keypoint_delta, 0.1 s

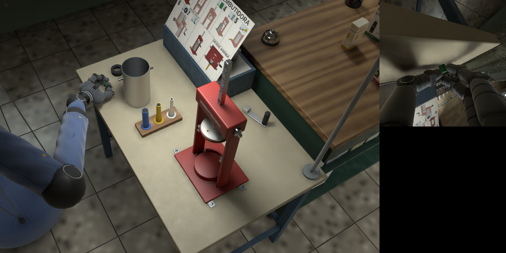R -301 1362 1188, 26 48 84, -79 -39 47, 0, tips 0 -12 175, 15 16 178, -15 5 174. Base. Camera 1387, 4 81 58, 100 -5 0

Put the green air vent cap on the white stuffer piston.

R500483500496498503504502499t500508497i500485494m500500500 B500500500
